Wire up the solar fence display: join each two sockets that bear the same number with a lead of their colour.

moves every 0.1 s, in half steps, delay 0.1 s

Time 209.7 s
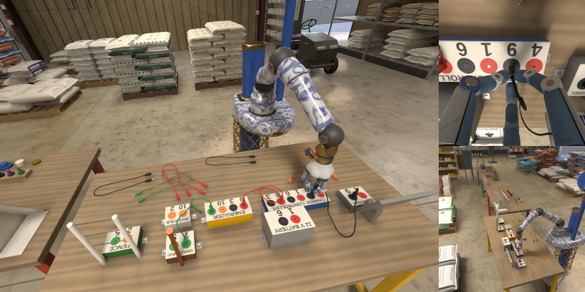C537 R586652382501600500594499467009t500488646i510506647m489506647e556545444

R500514500t500505500i499499499m501500499
R500518500t500502498i495497497m505498497
R498522500t500509495i486492492m514492492
R500524500t500506497i490494496m510494496
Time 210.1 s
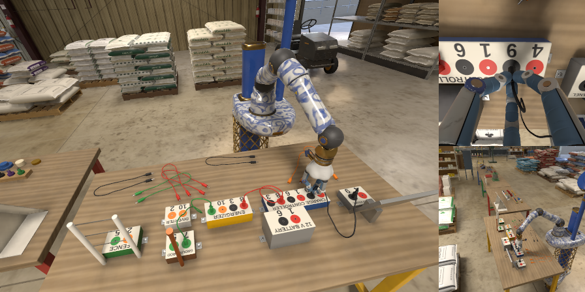C537 R586654382501600500594499467003t500491647i508505647m491505647e556546443

R500524500t500506498i491495496m509495496
R498526500
R498522500
R498510500
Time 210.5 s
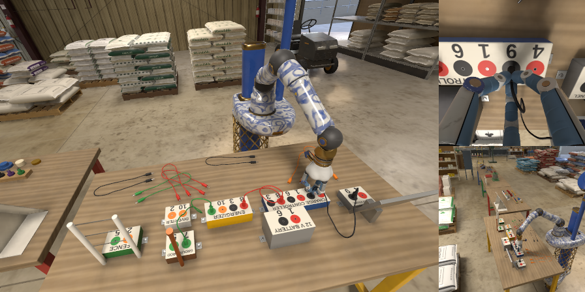C537 R587655382501600499594499467002t500491647i508503647m492504646e556547443

R498498500
R500496500
Rt500507496i489494494m510495494
R500498500t500508496i488494494m511494494
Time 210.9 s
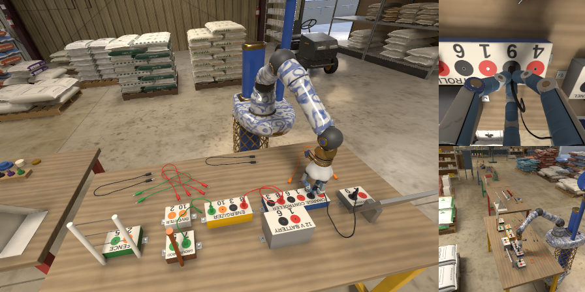C537 R586654382501600500594499467002t500491647i508504647m492504647e556546443

Rt500509495i487493493m513493493
Rt500510495i486493492m514493492
Rt500511494i485492491m515492491
Rt500509495i488494492m512494492
Rt500500498i497499496m503499496
Rt500490500i508505499m493505499
Rt500488500i511507500m489507500
Rt500489501i512508501m489507501
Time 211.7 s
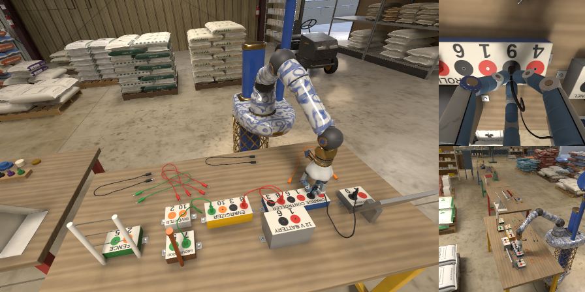C537 R586654382501600500594499467010t500486646i511506646m489506645e556546443

Rt500495500i507504501m493504501
Ri502501500m498502500
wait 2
R500498500
R500494500
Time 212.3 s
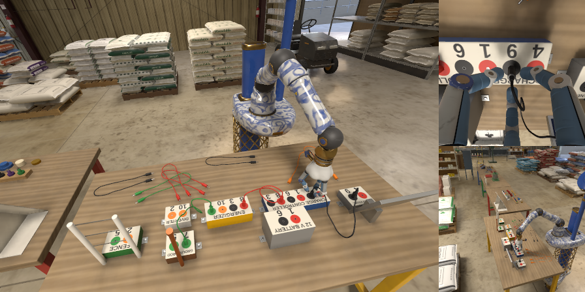C537 R586654382501600500594500467028t500478646i519511647m481511646e556546443

R500486500
R500472502
R498456502
R493448509500506500500
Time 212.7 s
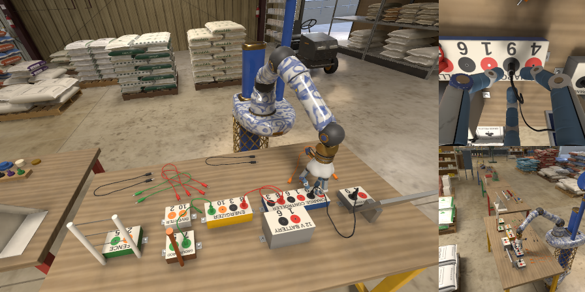C537 R587650383501600500594499467028t500478646i519511647m481511646e556544444

R488450522501516496500
R477462546502530489500
R461478571504548485500
R451492592507562481500
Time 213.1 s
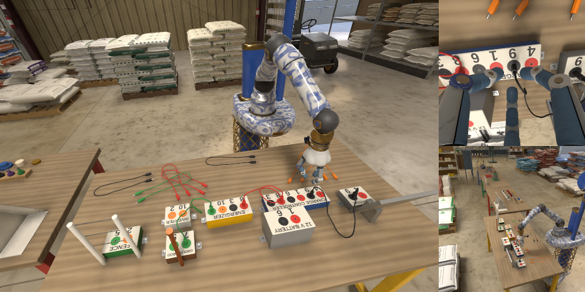C537 R583641390506600500587495452028t500478646i519511647m481511646e552535451

R444502603512570476500
R443506605516572475500
R442506599518574475500
R444504589522574476500
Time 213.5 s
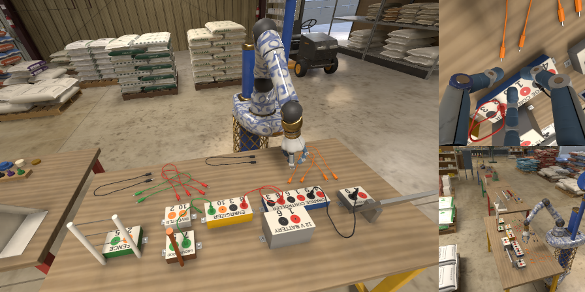C537 R571641411523597500550489414028t500478646i519511647m481511646e542523465

R446504574526572475500
R446502562530570475500
R447502556532570474500
R447502556536568476500e448508527
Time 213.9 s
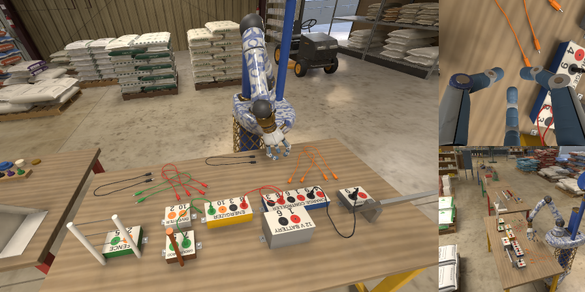C537 R560641426541591501498503400028t500478646i519511647m481511646e531520475

R449502555538566475500
R446500554540564475500
R448500553545562476500
R448506549549560476500
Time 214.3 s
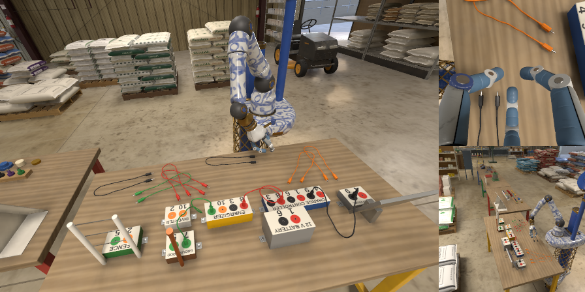C537 R549641438558582502454534418028t500478646i519511647m481511646e520521480

R447512544551556475500
R442526530551554477500
R439544512553552479500
R443560500549544479500
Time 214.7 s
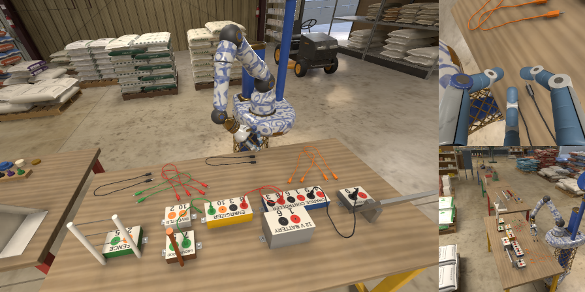C537 R537645446572569502436567462028t500478646i519511647m481511646e510528480

R452570490542534483500
R466568490529522489500
R483558493515512495500
R495542497
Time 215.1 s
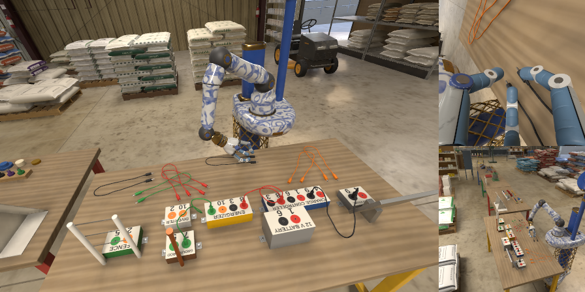C537 R528659445580559503441580497028t500478646i519511647m481511646e499546471

R500526498
R500514500500500502500
hold
hold
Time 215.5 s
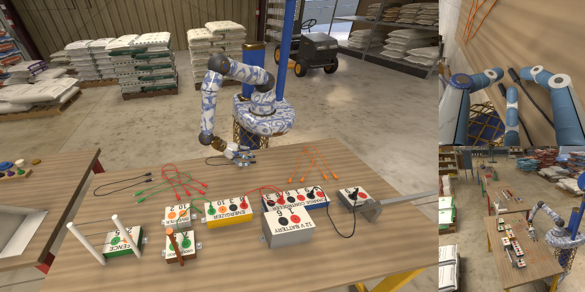C537 R528664444580560503440580499028t500478646i519511647m481511646e496552469

hold
R512508508498504500500
R521516517498508500500
R523520518498510500500
R518522513
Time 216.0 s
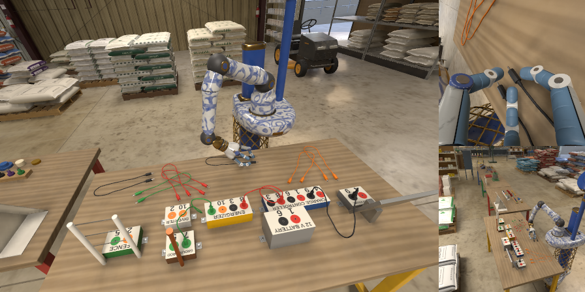C537 R530666446580560500440580500028t500478646i519511647m481511646e496552470

R511522506500504500500
R506520501
R504510499
Rm499502501
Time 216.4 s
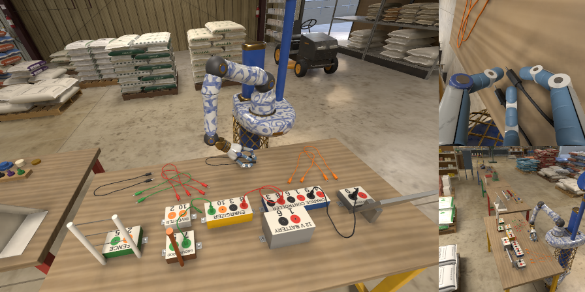C537 R533670448580560497440580502026t500478646i519509646m482509645e494555470

R502504500i500504501m499504502
hold
Rt500503500i498503501m500503502
R502504500t500508500i493499501m505500501
R502506500t500505500i497501501m502502501
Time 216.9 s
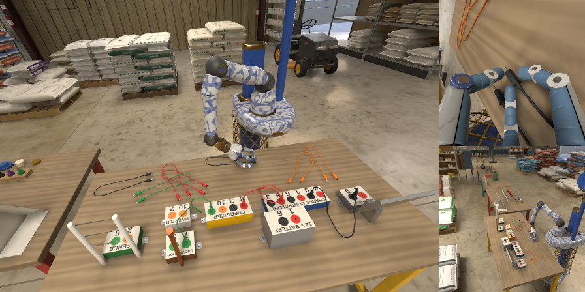C537 R533671448580560497440580501023t500480647i518507646m483507646e494555470

R502506500t500504498i494500498m506500498
Rt500507497i490497496m510497496
R502504500t500508496i489497495m512497495
R500504500t500506498
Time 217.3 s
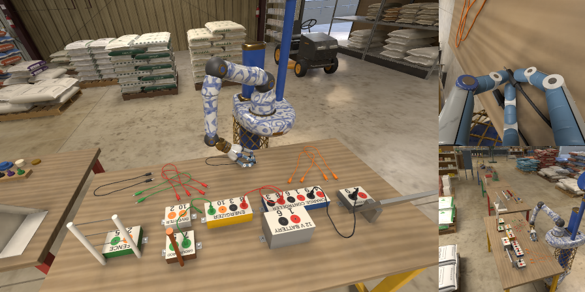C537 R533671448580560497440580502010t500488644i513504645m487504644e493555470

hold
Rt500502499
Ri490499496
R500500498
R500492498
R500484500
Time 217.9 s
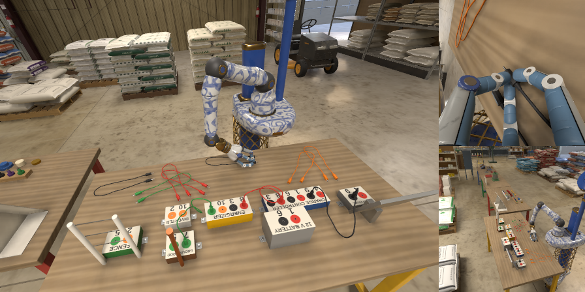C537 R533671448580560497440580502008t500490644i513503645m488503644e493556470

R502476500
R500470500
R500466500
R500466500e508472513
